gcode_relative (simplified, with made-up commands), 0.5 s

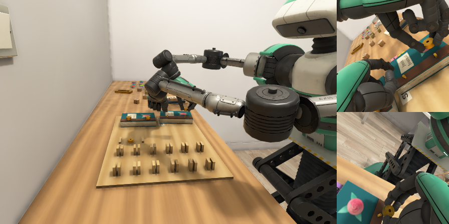R 451 -232 80, 0 2 -100, -99 15 0, 13, tips 14 32 125, 24 60 125, 6 59 126, -10 43 56, -22 42 51. L 560 -196 53, -2 -23 -97, 8 97 -24, 0, tips 33 -78 95, 29 -109 121, 5 -40 64, -10 -37 58, -22 -38 54. Base. Camera 626 559 330, -12 -94 -32, -99 11 3

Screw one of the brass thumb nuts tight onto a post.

T1 G91 G1 X0.3 Y0.3 Z-13.2 A0.3 B0.1 C2.3 S0.3
T1 M100 (thumb) 1.0 0.0 -0.3
